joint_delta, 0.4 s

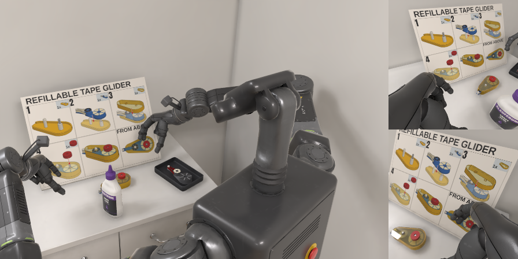R joints 106 55 -109 104 -110 42 -100, 559 -192 128, 8 47 -88, 98 -17 0, 75, tips 15 1 124, 24 91 125, 6 92 125, -10 40 66, -21 39 60. L joints 61 31 -34 76 81 -79 14, 574 137 135, -26 -51 -82, -90 43 2, 47, tips 15 -4 125, 15 -89 126, 6 -44 74, -10 -40 66, -21 -39 60. Torso joints 311. Camera -331 612 894, 56 -65 -51, -73 -68 5

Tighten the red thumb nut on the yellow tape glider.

R496517504493540474449499t500501500i500500500m500499500r500500500l500500500 L500500500499500500499499t500500500i500500500m499500500r500500500l500500500
